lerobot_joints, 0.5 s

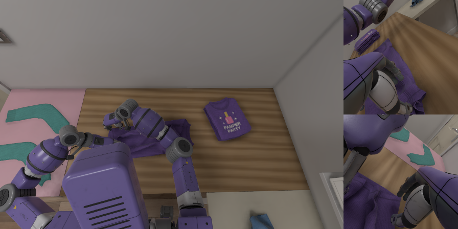R joints 110 -2 -64 62 83 -73 -33, 555 173 50, 0 2 -100, 1 100 2, 38, tips 14 20 124, 21 74 126, 4 74 125, -13 74 121. L joints 89 65 -47 116 110 -75 -46, 429 174 54, 0 -7 -100, 0 100 -7, 51, tips 14 -14 125, 21 -80 126, 4 -80 126, -13 -81 122. Torso joints 282. Base. Camera 199 -102 903, 46 -3 -89, -1 -100 3
{"right_j1.pos": 110.1, "right_j2.pos": -1.8, "right_j3.pos": -63.6, "right_j4.pos": 62.4, "right_j5.pos": 83.3, "right_j6.pos": -73.0, "right_j7.pos": -33.0, "right_grip.pos": 40, "right_thumb_x.pos": 14.5, "right_thumb_y.pos": 20.5, "right_thumb_z.pos": 124.3, "right_index_x.pos": 21.0, "right_index_y.pos": 73.6, "right_index_z.pos": 125.6, "right_middle_x.pos": 4.0, "right_middle_y.pos": 74.0, "right_middle_z.pos": 125.1, "right_ring_x.pos": -12.9, "right_ring_y.pos": 74.1, "right_ring_z.pos": 121.4, "left_j1.pos": 88.7, "left_j2.pos": 65.1, "left_j3.pos": -47.1, "left_j4.pos": 116.2, "left_j5.pos": 109.6, "left_j6.pos": -75.1, "left_j7.pos": -45.9, "left_grip.pos": 54, "left_thumb_x.pos": 14.5, "left_thumb_y.pos": -13.8, "left_thumb_z.pos": 124.8, "left_index_x.pos": 21.1, "left_index_y.pos": -80.0, "left_index_z.pos": 125.7, "left_middle_x.pos": 3.7, "left_middle_y.pos": -80.3, "left_middle_z.pos": 125.7, "left_ring_x.pos": -12.9, "left_ring_y.pos": -80.6, "left_ring_z.pos": 121.5, "t1.pos": 282.2, "forward.pos": 0.0, "left.pos": 0.0, "turn_left.pos": 0.0}

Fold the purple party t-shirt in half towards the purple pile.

{"right_j1.pos": 110.0, "right_j2.pos": -1.9, "right_j3.pos": -64.0, "right_j4.pos": 62.5, "right_j5.pos": 83.5, "right_j6.pos": -72.5, "right_j7.pos": -32.9, "right_grip.pos": 40, "right_thumb_x.pos": 14.6, "right_thumb_y.pos": 20.2, "right_thumb_z.pos": 124.3, "right_index_x.pos": 21.0, "right_index_y.pos": 73.6, "right_index_z.pos": 125.5, "right_middle_x.pos": 4.1, "right_middle_y.pos": 73.2, "right_middle_z.pos": 125.1, "right_ring_x.pos": -12.9, "right_ring_y.pos": 74.2, "right_ring_z.pos": 121.3, "left_j1.pos": 88.6, "left_j2.pos": 65.0, "left_j3.pos": -47.1, "left_j4.pos": 116.2, "left_j5.pos": 109.6, "left_j6.pos": -75.1, "left_j7.pos": -45.9, "left_grip.pos": 54, "left_thumb_x.pos": 14.6, "left_thumb_y.pos": -14.2, "left_thumb_z.pos": 124.8, "left_index_x.pos": 21.0, "left_index_y.pos": -79.6, "left_index_z.pos": 125.7, "left_middle_x.pos": 3.7, "left_middle_y.pos": -80.7, "left_middle_z.pos": 125.7, "left_ring_x.pos": -12.9, "left_ring_y.pos": -81.1, "left_ring_z.pos": 121.6, "t1.pos": 282.4, "forward.pos": 0.0, "left.pos": 0.0, "turn_left.pos": 0.0}
